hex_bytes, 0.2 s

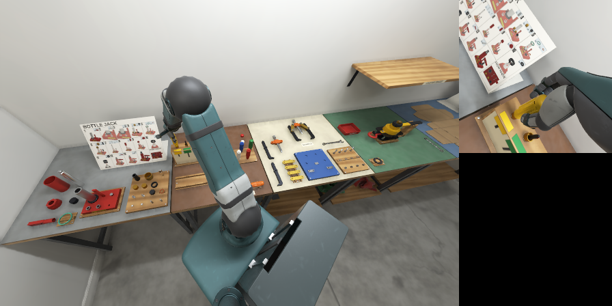R -326 643 609, 0 100 0, -58 0 82, 34, tips 15 22 124, 21 71 125, 4 71 125. Base. Head -46 52. Camera 866, 0 79 62, 100 0 0

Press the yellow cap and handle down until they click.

800800800800800800A4B800800800800800800800800800800800800800800
